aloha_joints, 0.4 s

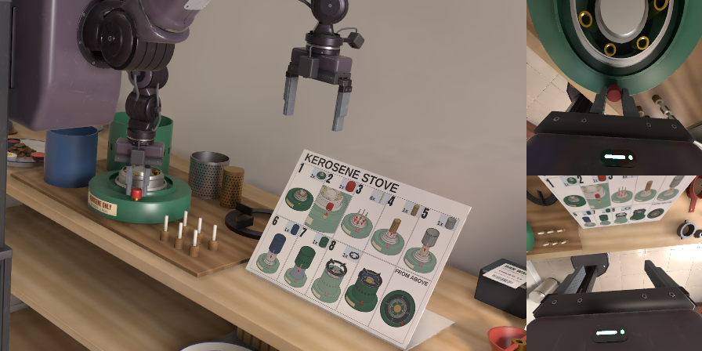R joints -3 134 9 118 -70 40 130, 390 -364 400, 0 0 -100, 0 -100 0, 110. L joints 94 33 -124 111 -58 -8 30, 390 135 93, 0 0 -100, 71 -70 0, 26. Torso joints 821. Base. Camera -718 -1236 703, 72 63 -29, 68 -72 12
[1.638, 0.572, -2.169, 1.930, -1.018, -0.137, 0.523, 0.24, -0.046, 2.333, 0.159, 2.060, -1.217, 0.696, 2.272, 1.00, 0.821, 0.000, 0.000, 0.000]

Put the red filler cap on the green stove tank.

[1.593, 0.557, -2.177, 1.883, -0.993, -0.154, 0.497, 0.00, -0.060, 2.337, 0.163, 2.052, -1.213, 0.696, 2.272, 1.00, 0.821, 0.000, 0.000, 0.000]
